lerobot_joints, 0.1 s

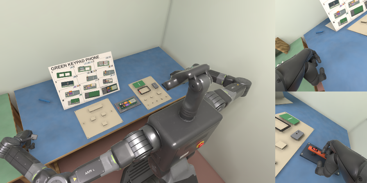R joints 5 80 -16 106 71 -42 25, 434 -421 41, 0 17 -99, 100 0 0, 18, tips 17 24 106, 17 70 108, 6 43 74, -10 41 66, -22 39 59. L joints 15 68 2 63 94 -68 -36, 427 612 54, -3 -17 -98, -99 15 0, 8, tips 17 -30 106, 18 -64 107, 6 -43 74, -10 -40 66, -22 -39 60. Torso joints 294. Base. Camera -212 437 1015, 53 -41 -74, -54 -84 9
{"right_j1.pos": 4.7, "right_j2.pos": 80.3, "right_j3.pos": -16.2, "right_j4.pos": 105.9, "right_j5.pos": 71.2, "right_j6.pos": -42.2, "right_j7.pos": 24.7, "right_grip.pos": 19, "right_thumb_x.pos": 17.1, "right_thumb_y.pos": 23.7, "right_thumb_z.pos": 106.0, "right_index_x.pos": 16.8, "right_index_y.pos": 70.4, "right_index_z.pos": 107.6, "right_middle_x.pos": 6.3, "right_middle_y.pos": 43.5, "right_middle_z.pos": 73.8, "right_ring_x.pos": -10.3, "right_ring_y.pos": 40.5, "right_ring_z.pos": 66.4, "right_little_x.pos": -21.5, "right_little_y.pos": 39.0, "right_little_z.pos": 59.3, "left_j1.pos": 15.2, "left_j2.pos": 68.1, "left_j3.pos": 1.8, "left_j4.pos": 62.5, "left_j5.pos": 93.6, "left_j6.pos": -68.3, "left_j7.pos": -36.5, "left_grip.pos": 9, "left_thumb_x.pos": 17.2, "left_thumb_y.pos": -30.3, "left_thumb_z.pos": 106.2, "left_index_x.pos": 17.9, "left_index_y.pos": -63.5, "left_index_z.pos": 107.4, "left_middle_x.pos": 6.3, "left_middle_y.pos": -43.5, "left_middle_z.pos": 74.3, "left_ring_x.pos": -9.9, "left_ring_y.pos": -40.1, "left_ring_z.pos": 66.4, "left_little_x.pos": -21.5, "left_little_y.pos": -39.1, "left_little_z.pos": 60.0, "t1.pos": 294.5, "forward.pos": 0.0, "left.pos": 0.0, "turn_left.pos": 0.0}

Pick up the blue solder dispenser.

{"right_j1.pos": 5.0, "right_j2.pos": 80.9, "right_j3.pos": -15.9, "right_j4.pos": 106.1, "right_j5.pos": 72.0, "right_j6.pos": -42.7, "right_j7.pos": 24.6, "right_grip.pos": 19, "right_thumb_x.pos": 17.1, "right_thumb_y.pos": 23.7, "right_thumb_z.pos": 105.9, "right_index_x.pos": 16.5, "right_index_y.pos": 70.6, "right_index_z.pos": 107.6, "right_middle_x.pos": 6.3, "right_middle_y.pos": 44.2, "right_middle_z.pos": 73.2, "right_ring_x.pos": -10.3, "right_ring_y.pos": 40.5, "right_ring_z.pos": 66.5, "right_little_x.pos": -21.3, "right_little_y.pos": 38.4, "right_little_z.pos": 59.1, "left_j1.pos": 15.2, "left_j2.pos": 68.1, "left_j3.pos": 1.8, "left_j4.pos": 62.5, "left_j5.pos": 93.6, "left_j6.pos": -68.3, "left_j7.pos": -36.5, "left_grip.pos": 9, "left_thumb_x.pos": 17.3, "left_thumb_y.pos": -30.0, "left_thumb_z.pos": 105.8, "left_index_x.pos": 17.8, "left_index_y.pos": -62.9, "left_index_z.pos": 107.4, "left_middle_x.pos": 6.3, "left_middle_y.pos": -43.5, "left_middle_z.pos": 74.6, "left_ring_x.pos": -9.9, "left_ring_y.pos": -40.1, "left_ring_z.pos": 66.5, "left_little_x.pos": -21.4, "left_little_y.pos": -38.8, "left_little_z.pos": 59.4, "t1.pos": 294.5, "forward.pos": 0.1, "left.pos": -0.2, "turn_left.pos": 0.0}
